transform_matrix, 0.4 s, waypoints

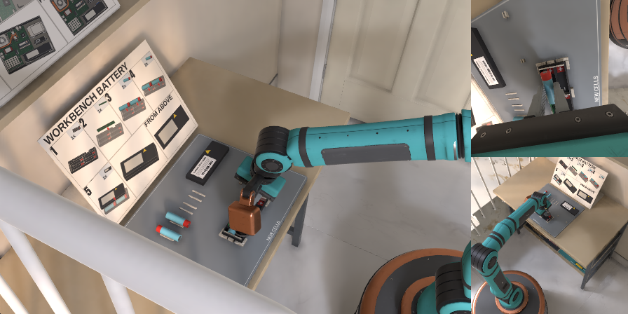R 647 110 875, 25 -2 -97, -96 8 -25, 17. Camera 351 826 1940, 28 -59 -76, -91 -42 0
matrix: -0.085 -0.963 0.254 0.647 -0.996 0.083 -0.021 0.110 -0.001 -0.255 -0.967 0.875; gripper: 0.017

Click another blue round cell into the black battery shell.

matrix: -0.065 -0.965 0.255 0.645 -0.998 0.063 -0.016 0.110 -0.001 -0.255 -0.967 0.868; gripper: 0.000
